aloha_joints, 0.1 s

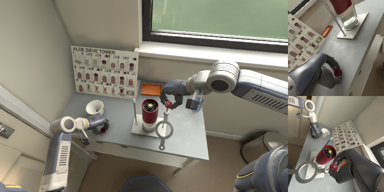R joints 66 89 -88 122 84 -55 10, 403 -143 245, 0 0 -100, 68 74 0, 18, tips 25 32 123, 23 68 125, 5 61 124, -9 41 57, -21 40 52. L joints 95 12 -90 99 41 -75 -50, 418 193 16, 0 0 -100, -71 71 0, 23, tips 14 -27 124, 24 -65 126, 6 -64 125, -10 -43 56, -22 -41 51. Torso joints 609. Base. Head -5 52. Camera 108 -9 684, 62 -5 -78, -9 -100 0
[1.666, 0.214, -1.567, 1.732, 0.709, -1.302, -0.878, 0.24, 0.014, -0.027, 0.124, 0.024, -0.065, 0.126, 0.006, -0.064, 0.125, -0.010, -0.043, 0.056, -0.022, -0.041, 0.051, 1.159, 1.552, -1.543, 2.130, 1.459, -0.968, 0.175, 0.18, 0.025, 0.032, 0.123, 0.023, 0.068, 0.125, 0.005, 0.061, 0.124, -0.009, 0.041, 0.057, -0.021, 0.040, 0.052, 0.609, 0.000, 0.000, 0.000, -0.089, 0.900]

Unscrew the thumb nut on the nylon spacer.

[1.667, 0.211, -1.570, 1.718, 0.708, -1.293, -0.886, 0.08, 0.016, -0.037, 0.121, 0.023, -0.059, 0.124, 0.006, -0.060, 0.124, -0.011, -0.043, 0.056, -0.021, -0.041, 0.052, 1.138, 1.502, -1.526, 2.025, 1.671, -1.011, -0.242, 0.05, 0.011, 0.062, 0.109, 0.021, 0.049, 0.119, 0.006, 0.052, 0.120, -0.010, 0.042, 0.056, -0.021, 0.041, 0.051, 0.612, 0.000, 0.000, 0.000, -0.089, 0.900]
